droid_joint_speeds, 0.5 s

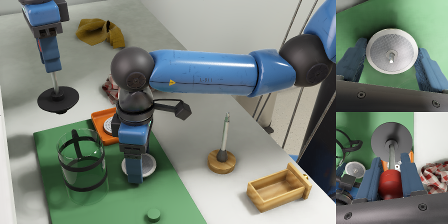R joints -16 62 43 0 -104 -168, 707 -31 221, 0 0 -100, 7 -100 0, 27. L joints -12 27 73 0 -100 -19, 587 112 32, 0 0 -100, 50 86 0, 70. Torso joints 638. Base. Camera 746 623 579, -31 -72 -62, -92 39 1

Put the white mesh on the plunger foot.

[0.00, 0.00, 0.01, 0.00, 0.00, 0.00, 0.81, -0.01, 0.00, 0.07, 0.00, -0.08, 0.01, 0.12, 0.000, 0.000, 0.000, 0.000]
